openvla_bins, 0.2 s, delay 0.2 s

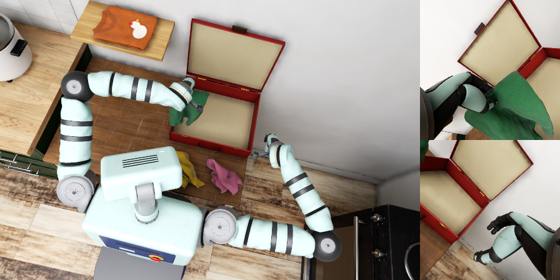R 223 32 1101, -13 38 91, 23 -89 40, 52, tips 13 7 105, 18 72 105, 3 72 105. L -82 -179 1054, -9 24 97, -25 93 -26, 1, tips 13 -35 103, 19 -49 106, 4 -49 105. Base. Camera 2036, 12 -38 -92

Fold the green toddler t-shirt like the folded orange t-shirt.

127 128 127 128 128 128 167 128 128 128 128 128 128 128 128 128 127 128 128 128 128 128 0 128 128 128 128 128 128 128 128 128 128 121 128
